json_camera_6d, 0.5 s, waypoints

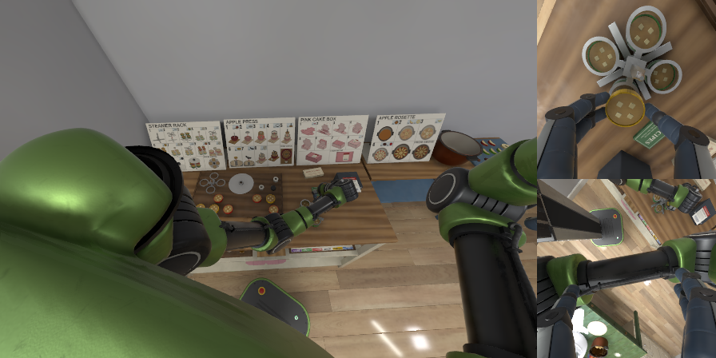R 300 107 176, 0 59 81, 54 -68 49, 126, tips 0 -75 146, 12 74 147, -12 74 147. L 266 129 923, 0 59 81, -58 -66 48, 44, tips 0 30 145, 12 -30 147, -12 -31 146. Base. Head 33 54. Camera 1706, 0 -59 -81
{"right": {"position": [0.300, 0.107, 0.176], "rotation": [-0.839, -0.440, 0.320, 0.544, -0.679, 0.492], "gripper": 0.126, "thumb": [0.000, -0.075, 0.146], "index": [0.012, 0.074, 0.147], "middle": [-0.012, 0.074, 0.147]}, "left": {"position": [0.266, 0.129, 0.923], "rotation": [-0.812, 0.471, -0.343, -0.583, -0.658, 0.476], "gripper": 0.044, "thumb": [0.000, 0.030, 0.145], "index": [0.012, -0.030, 0.147], "middle": [-0.012, -0.031, 0.146]}, "base": [0.000, 0.000, 0.000], "head": [0.576, 0.942]}

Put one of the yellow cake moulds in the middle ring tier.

{"right": {"position": [0.300, 0.106, 0.176], "rotation": [-0.839, -0.439, 0.321, 0.544, -0.680, 0.492], "gripper": 0.126, "thumb": [0.000, -0.075, 0.146], "index": [0.012, 0.074, 0.147], "middle": [-0.012, 0.074, 0.147]}, "left": {"position": [0.267, 0.135, 0.926], "rotation": [-0.818, 0.467, -0.336, -0.575, -0.659, 0.484], "gripper": 0.029, "thumb": [0.000, 0.017, 0.142], "index": [0.012, -0.019, 0.145], "middle": [-0.012, -0.020, 0.144]}, "base": [0.000, 0.000, 0.000], "head": [0.575, 0.942]}
